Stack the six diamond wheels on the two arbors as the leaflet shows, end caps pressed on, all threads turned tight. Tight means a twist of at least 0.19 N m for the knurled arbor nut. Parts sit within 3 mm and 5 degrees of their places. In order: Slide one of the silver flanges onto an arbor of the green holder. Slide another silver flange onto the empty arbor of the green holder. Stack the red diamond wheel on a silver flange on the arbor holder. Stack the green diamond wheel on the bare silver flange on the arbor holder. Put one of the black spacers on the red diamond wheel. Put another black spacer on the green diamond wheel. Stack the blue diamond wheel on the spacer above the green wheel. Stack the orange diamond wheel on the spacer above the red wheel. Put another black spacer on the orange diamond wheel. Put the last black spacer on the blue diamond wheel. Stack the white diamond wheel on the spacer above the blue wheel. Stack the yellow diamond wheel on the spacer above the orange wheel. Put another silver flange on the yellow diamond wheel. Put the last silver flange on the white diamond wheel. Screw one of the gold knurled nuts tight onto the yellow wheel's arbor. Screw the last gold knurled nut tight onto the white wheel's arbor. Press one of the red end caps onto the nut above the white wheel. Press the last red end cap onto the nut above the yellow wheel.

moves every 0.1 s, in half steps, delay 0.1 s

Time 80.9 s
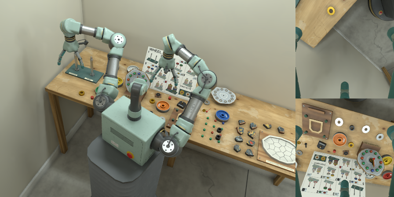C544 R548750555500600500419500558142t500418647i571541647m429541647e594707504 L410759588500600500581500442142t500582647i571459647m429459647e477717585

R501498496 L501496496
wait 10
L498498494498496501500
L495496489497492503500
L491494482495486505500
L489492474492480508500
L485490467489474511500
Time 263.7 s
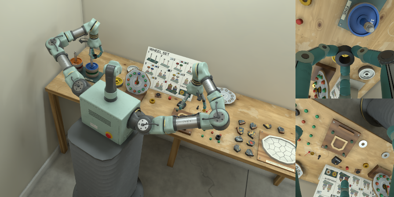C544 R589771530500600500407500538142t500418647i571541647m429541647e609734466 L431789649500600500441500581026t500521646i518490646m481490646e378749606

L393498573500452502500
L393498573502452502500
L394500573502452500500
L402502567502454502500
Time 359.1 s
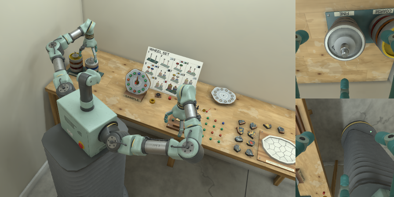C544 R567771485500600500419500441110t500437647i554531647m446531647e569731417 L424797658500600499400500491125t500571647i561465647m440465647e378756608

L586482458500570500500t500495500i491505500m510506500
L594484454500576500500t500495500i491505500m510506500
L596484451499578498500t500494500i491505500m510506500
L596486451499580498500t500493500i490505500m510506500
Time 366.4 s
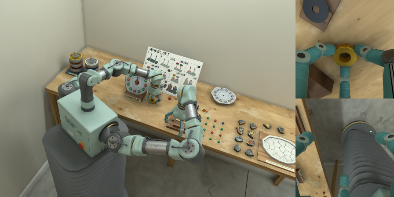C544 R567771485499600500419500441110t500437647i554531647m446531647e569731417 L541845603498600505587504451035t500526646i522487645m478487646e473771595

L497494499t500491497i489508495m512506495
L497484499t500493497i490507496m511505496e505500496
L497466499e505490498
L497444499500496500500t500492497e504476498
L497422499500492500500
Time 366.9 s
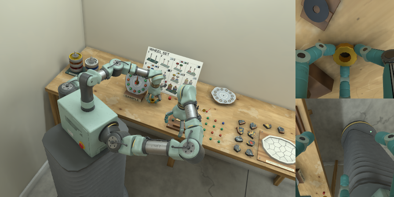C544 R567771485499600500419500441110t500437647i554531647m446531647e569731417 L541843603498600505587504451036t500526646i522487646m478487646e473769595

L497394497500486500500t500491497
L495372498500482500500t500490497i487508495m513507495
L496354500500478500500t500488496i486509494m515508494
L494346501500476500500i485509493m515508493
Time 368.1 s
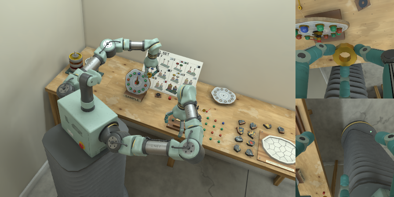C544 R567771485499600500419500441110t500437647i554531647m446531647e569731417 L527789610497600503600503503035t500526646i522487646m478487646e459736598

L380498555500434500500
L381502557500434500500
L379502558500434500500
L381502557499434498500
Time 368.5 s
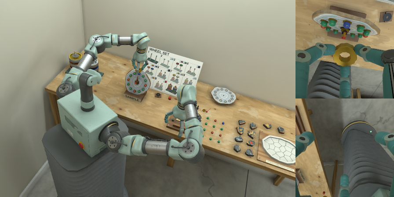C544 R567771485499600500419500441110t500437647i554531647m446531647e569731417 L509788619496600501592503540035t500526646i522487646m478487646e441737607

L380502555500434500500
L380502555500434500500
L380502555500434500500
L381502557500434500500
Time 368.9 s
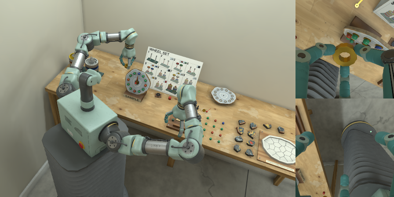C544 R567771485499600500419500441110t500437647i554531647m446531647e569731417 L487789630497600500567502574035t500526646i522487646m478487646e419740612

L380502555500434500500
L380502555500434500500
L380502555502434499500
L382502554502434499500
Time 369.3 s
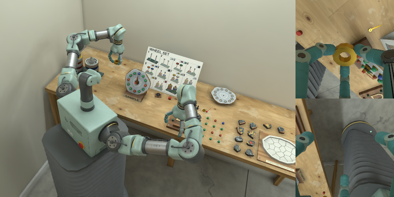C544 R567771485499600500419500441110t500437647i554531647m446531647e569731417 L470790638497600499540502592035t500526646i522487646m478487646e407742612

L383502556502434499500
L382502554500434500500
L382502554500434500500
L382502554502436499500
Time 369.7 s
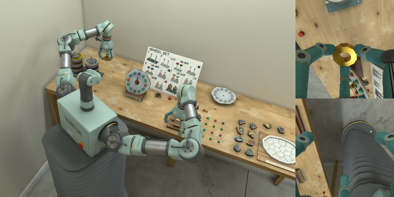C544 R567771485499600500419500441110t500437647i554531647m446531647e569731417 L451790647499600498503502600035t500526646i522487646m478487646e393745611

L382502554502436499500
L382500554503434501500
L382500554501434502500
L382500554501434502500
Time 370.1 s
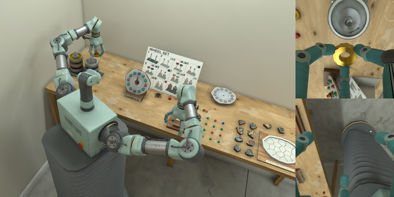C544 R567771485500600500419500441110t500437647i554531647m446531647e569731417 L432791657500600499467501594035t500526646i522487646m478487646e383748609

L382502554503434501500
L384502554503434501500
L391502550503438501500
L399500544501444502500
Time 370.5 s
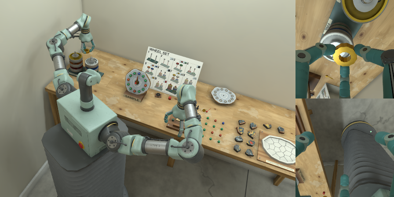C544 R567771485500600500419500441110t500437647i554531647m446531647e569731417 L413792666500600499434501576035t500526646i522487646m478487646e378749607

L420498536501456502500
L441498526501466502500
L464496514503478501500
L479496507
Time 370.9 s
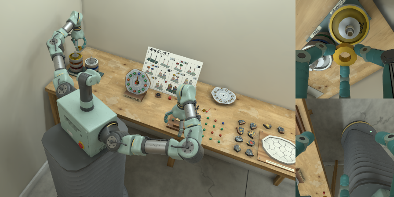C544 R566771485500600500419500441110t500437647i554531647m446531647e569731417 L399793673500600499416501555035t500526646i522487646m478487646e379749608

Lt500488495m516507493
L495496498500498500500
hold
hold
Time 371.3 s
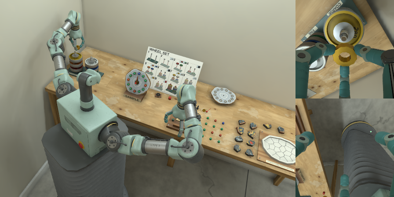C544 R567771485500600500419500441110t500437647i554531647m446531647e569731417 L396793675500600500413500550035t500526646i522487646m478487646e380749608

hold
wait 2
L502494495
L504494494
hold
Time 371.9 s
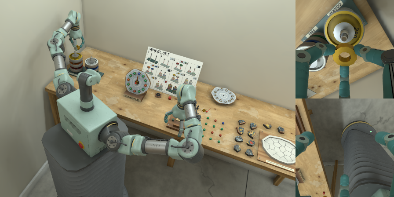C544 R567771485500600500419500441110t500437647i554531647m446531647e569731417 L396793675500600499413500550035t500526646i522487646m478487646e380749608

hold
hold
L499496494
L488504488497500499500
L474516481
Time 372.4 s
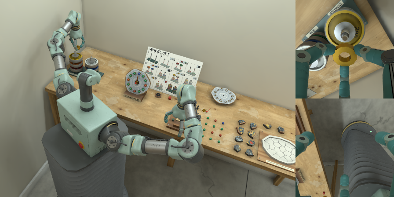C544 R567771485500600500419500441110t500437647i554531647m446531647e569731417 L396793674500600499413500550035t500526646i522487646m478487646e380749608

L471526480496500500500
L477532484497500499500
L489534490497500499500
L495534493
